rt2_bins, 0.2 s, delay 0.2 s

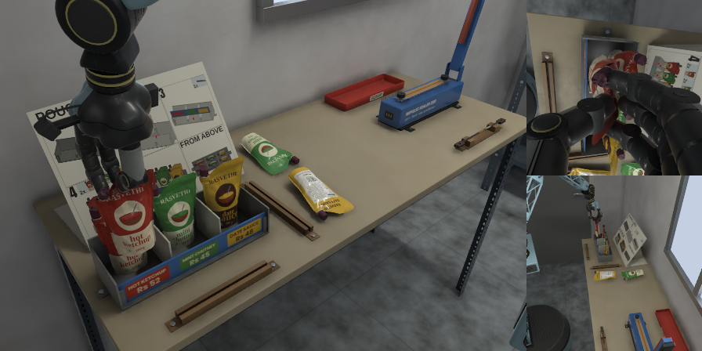R 727 333 253, 24 -4 -97, 96 -16 24, 1, tips 0 -10 175, 30 0 175, 0 14 181, -30 -2 175. Base. Camera 197 632 642, 52 -64 -56, -78 -63 0

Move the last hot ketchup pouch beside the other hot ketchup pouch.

0 130 128 106 128 128 135 255 128 128 128 128 128 128 128 128 128 128 128 128 128 128 128
